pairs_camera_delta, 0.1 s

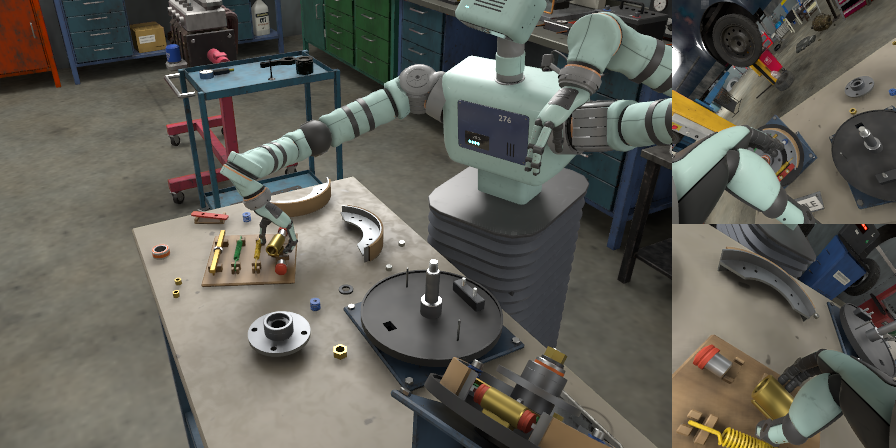R -142 46 1436, -17 81 56, 95 28 -12, 46, tips 13 10 105, 18 69 105, 3 68 105. L 348 -112 1014, 3 86 51, 68 -39 62, 81, tips 13 10 103, 18 -89 104, 3 -90 105. Base. Camera 814, -3 -86 -51

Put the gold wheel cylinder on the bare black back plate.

R: position x=+0 y=+0 z=+0 rotation rx=-0.1 ry=+0.0 rz=+0.0 grip=-5 thumb thumb_x=+0 thumb_y=+4 thumb_z=+0 index index_x=+0 index_y=-3 index_z=+0 middle middle_x=+0 middle_y=-3 middle_z=+0 | L: position x=+0 y=+0 z=+0
